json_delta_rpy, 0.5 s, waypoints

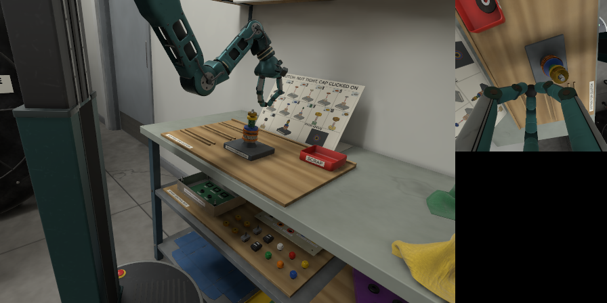R 489 199 194, 1 0 -100, -96 27 -1, 15, tips 0 -16 152, 14 8 152, -14 8 152. Base. Camera 153 -738 398, 20 90 -38, 98 -19 6

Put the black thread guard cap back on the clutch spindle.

{"arm": {"position": {"x": -52.0, "y": -31.2, "z": 8.3}, "rotation": {"roll": -0.1, "pitch": 0.2, "yaw": 10.6}, "grip": 0.01, "thumb": {"thumb_x": 0.0, "thumb_y": 10.0, "thumb_z": -4.4}, "index": {"index_x": -14.5, "index_y": -7.7, "index_z": -7.6}, "middle": {"middle_x": 14.4, "middle_y": -7.6, "middle_z": -7.5}}, "base": {"forward": -0.2, "left": 0.0, "turn_left": 0.0}}
